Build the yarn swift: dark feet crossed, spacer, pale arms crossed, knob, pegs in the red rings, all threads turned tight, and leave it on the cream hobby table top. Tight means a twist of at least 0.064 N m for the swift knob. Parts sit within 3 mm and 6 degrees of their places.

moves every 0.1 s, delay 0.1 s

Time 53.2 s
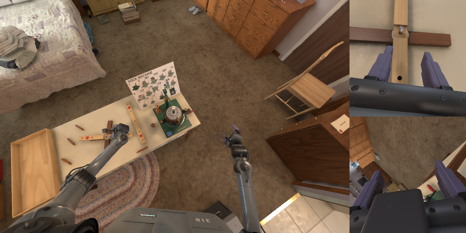C569 R600701298516569571462570440094e579642172 L378726299431572504504499600052e403637225

L547490530500534500500e488492502
L546495530500535500500e491494503
L546500529500536500500
L545505529500535500500
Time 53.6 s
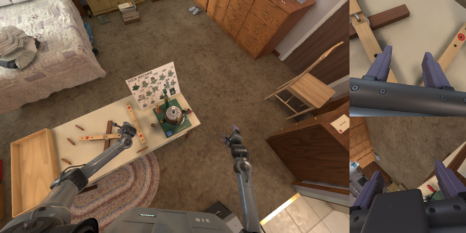C569 R600701298516569571462570440094e579642172 L400721313443572540557500582055e397633225

L542514526500532499500
L535522521500527499500
L520524511500517499500
L507520504500507500500
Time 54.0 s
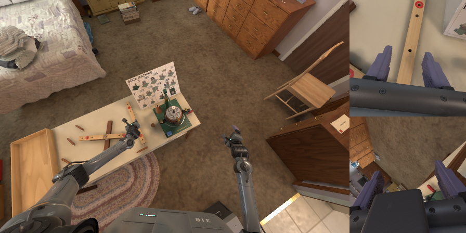C569 R600701298517569571462570440094e579642172 L417727323465572560587500550055e398632230

L500511500
L500503500
hold
hold
L500509500
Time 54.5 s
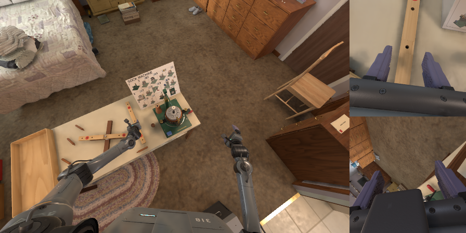C569 R600701298516569571462570440094e579642172 L417731324467572561588500547055e401634231

L500518501
L501525501
L500529501
L500525501
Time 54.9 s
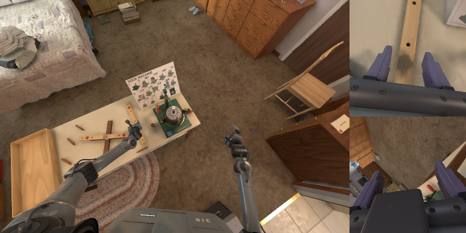C569 R600701298517569571462570440094e579642172 L417738324467572561588500547055e407636233

L500517500
L500509499
hold
hold
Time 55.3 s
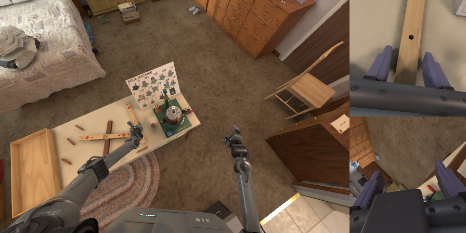C569 R600701298516569571462570440094e579642172 L417747324467572561588500547055e416638236

L500500500500501500460
L500500500500501500460
L500500500500500500460
L500500500500500500460
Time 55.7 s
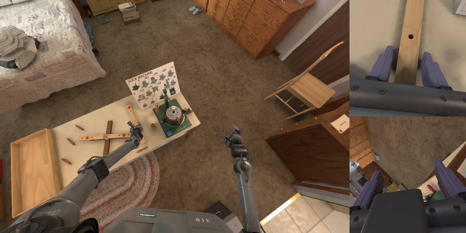C569 R600701298516569571462570440094e579642172 L417747324468572562589500546044e415638236

L500500500500500500463
hold
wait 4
L500488500
L499474500499500499500
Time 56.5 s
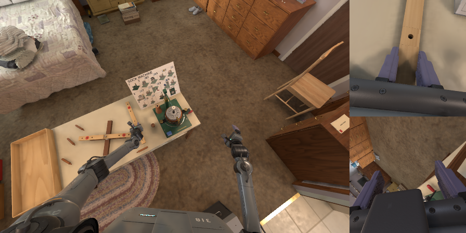C569 R600701298516569571462570440094e579642172 L417747324468572561589500546033e416638236

L496462498498501499500
L494457492497502498500
L488461482494505495500
L478470473491508492500
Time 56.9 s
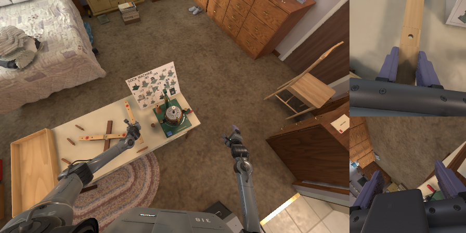C569 R600701298516569571462570440094e579642172 L416732322470575559589500545033e398633230

L468479470492510492500
L463487471495510492500
L461491472498509493500e467467479
L459491474500508494500
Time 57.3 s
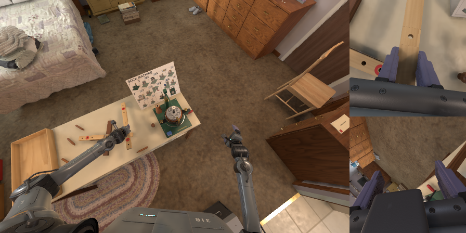C569 R600701298516569571462570440094e579642172 L404722310487583554594494533033e377618220

L457491476502507496500
L455491478503506498500
L456492477504506499500
L456493477505506500500
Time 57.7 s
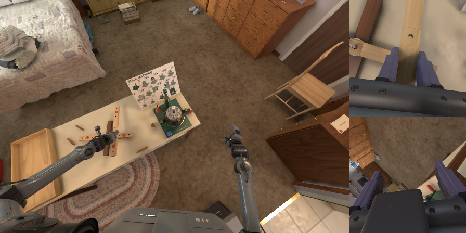C569 R600701298516569571462570440094e579642172 L388719300498583556596487523033e366604213

L456498478506506501500
L458505479506505502500
L468519484505504502500
L480530489503503501500
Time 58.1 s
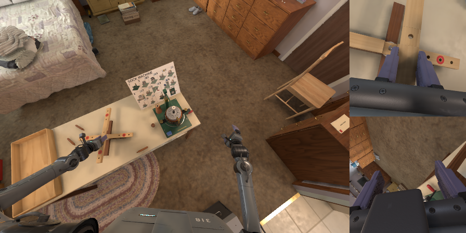C569 R600701298516569571462570440094e579642172 L366717289503578563598487512033e363597209

L492530495
L498521499
L500511501
hold
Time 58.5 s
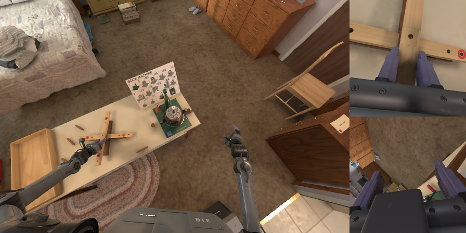C569 R600701298517569571462570440094e579642172 L361729286505576565599487508033e369608208

hold
L499499500
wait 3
L499499500
hold
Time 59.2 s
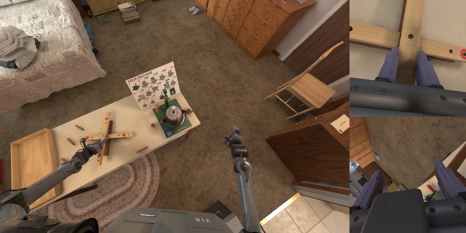C569 R600701298516569571462570440094e579642172 L361730286504576564599487509033e369609208

hold
hold
L500503501501500500500
L499506501
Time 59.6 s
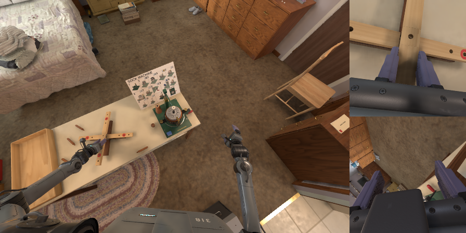C569 R600701298516569571462570440094e579642172 L361730286504576565599487509033e369609208

L500507501
L500505500
L500503500
hold
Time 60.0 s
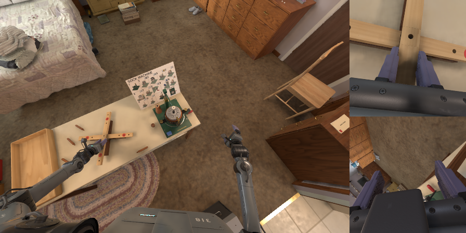C569 R600701298516569571462570440094e579642172 L361733287504576565599487509033e371612209

hold
hold
L499499501
L497501502
L495506504
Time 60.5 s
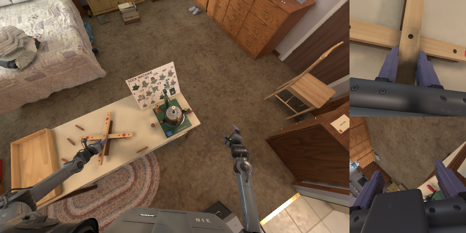C569 R600701298516569571462570440094e579642172 L361733287504576565599487508033e371612209

L495511505
L498508504
L499502502500499501500
hold
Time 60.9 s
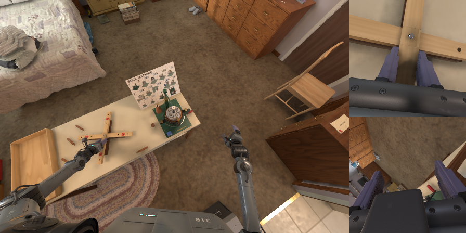C569 R600701298516569571462570440094e579642172 L359736288504576565599487509033e374616211

hold
L498500501500500504500
L497500501500500508500
L497502501502500507500
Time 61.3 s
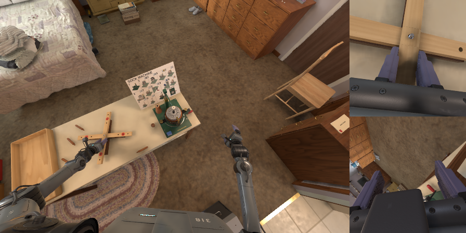C569 R600701298516569571462570440094e579642172 L359736288501576565599492509033e374616211

L497504500504500506500
L499506500504500504500
L500506499504499503500
L500503500
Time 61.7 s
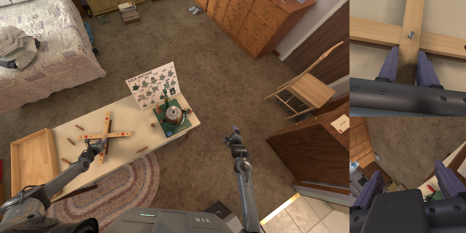C569 R600701298516569571462570440094e579642172 L358738288495573568600499509033e377619211

hold
hold
L500500500500501500519
hold
hold
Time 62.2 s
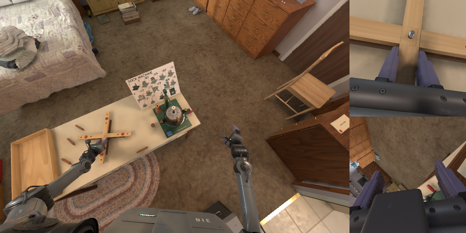C569 R600701298516569571462570440094e579642172 L358739288494572569600500509033e378620210

hold
hold
hold
hold
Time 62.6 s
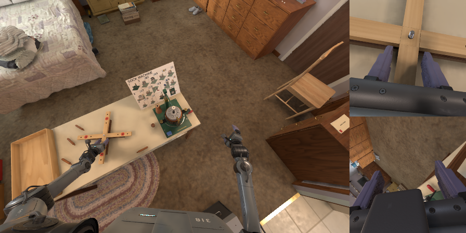C569 R600701298516569571462570440094e579642172 L358739288494572569600500508052e378620210

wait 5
L500488495
L502475491500498499500
L505466497500491496500
L514466509501482492503
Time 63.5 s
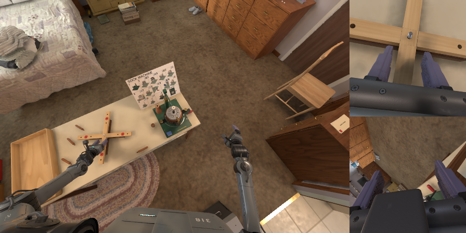C569 R600701298516569571462570440094e579642172 L359732286493572569599499512052e373615207

L523479521501475488500
L529493527500470485500
L534500529499468484500
L536502529498468483500
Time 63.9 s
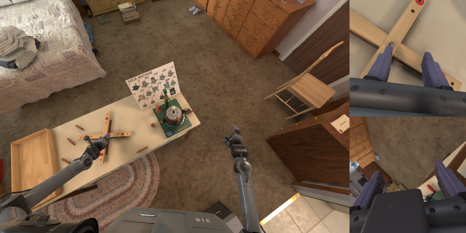C569 R600701298516569571462570440094e579642172 L369724295480574564585481549055e370610206

L540504527497468483500
L545504525497469483500
L548503523496471483500
L550502520495472484500
